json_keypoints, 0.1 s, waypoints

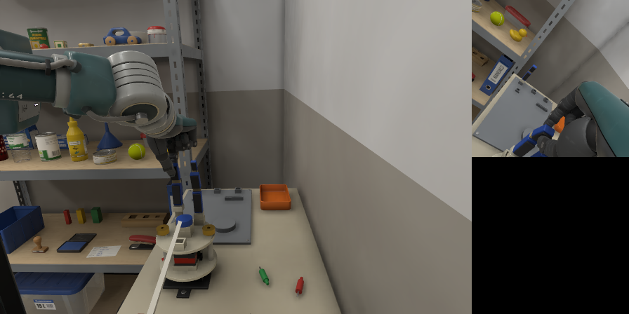R 415 -255 221, 12 27 -95, 34 89 30, 4, tips 15 33 124, 16 59 126, 7 45 63, -10 43 56, -22 42 51. Base. Camera 389 -794 397, 26 92 -30, 96 -29 -4
{"arm": {"points": [400.6, -287.9, 335.3, 410.7, -265.7, 217.2, 418.7, -244.6, 224.3], "thumb": [15.1, 33.3, 124.0], "index": [15.7, 58.7, 125.7], "middle": [6.6, 45.1, 62.9], "ring": [-10.1, 43.2, 55.9], "little": [-21.9, 41.7, 51.0]}, "base": [0.0, 0.0, 0.000]}

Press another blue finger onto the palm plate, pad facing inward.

{"arm": {"points": [398.1, -290.4, 332.9, 410.9, -263.5, 216.2, 418.1, -245.1, 223.1], "thumb": [15.9, 42.0, 121.3], "index": [16.7, 50.7, 122.5], "ring": [-10.4, 42.6, 56.0], "little": [-21.1, 40.8, 51.0]}, "base": [-0.2, 0.1, -0.001]}
